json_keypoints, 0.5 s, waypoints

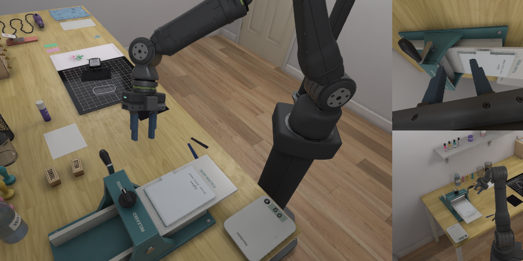R 300 -530 181, 52 7 -85, -66 66 -35, 42. Camera 754 -318 671, -72 -10 -69, -19 98 6
{"arm": {"points": [237.1, -538.7, 283.0, 320.4, -550.9, 192.0, 279.1, -509.8, 170.0]}}

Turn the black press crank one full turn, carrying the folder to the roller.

{"arm": {"points": [283.4, -635.6, 288.1, 361.6, -641.5, 192.1, 319.3, -599.1, 175.2]}}
